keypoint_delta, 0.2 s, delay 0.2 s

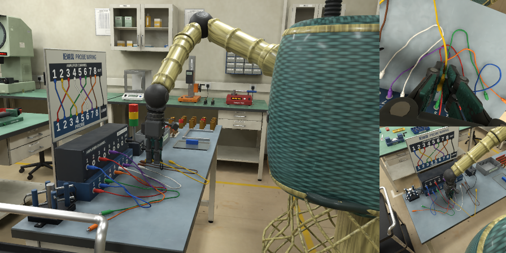R -123 365 1051, -4 100 0, -17 -1 -99, 11. Base. Camera 492, 1 22 97, 100 -3 0

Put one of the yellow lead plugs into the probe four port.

R406517527496499490500499512 B500500500
